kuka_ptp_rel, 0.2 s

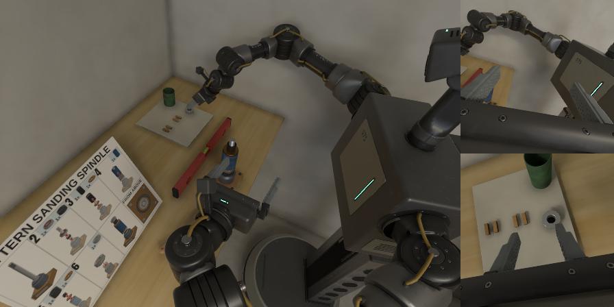R joints 98 44 -108 89 -61 -26 -30, 687 -402 110, 56 -20 -80, -33 -94 0, 56. L joints 66 45 -30 108 -59 55 -96, 431 150 400, -37 -93 -7, -92 35 14, 110. Torso joints 784. Camera 473 477 829, 1 -66 -75, -98 -15 11

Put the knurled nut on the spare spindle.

R: PTP_REL {A1 -2.93, A2 -2.65, A3 -0.22, A4 -9.50, A5 1.31, A6 0.77, A7 0.46}
R: GRIP(58.7)
L: PTP_REL {A1 -0.03, A2 0.06, A3 0.02, A4 -0.03, A5 0.00, A6 0.08, A7 -0.05}
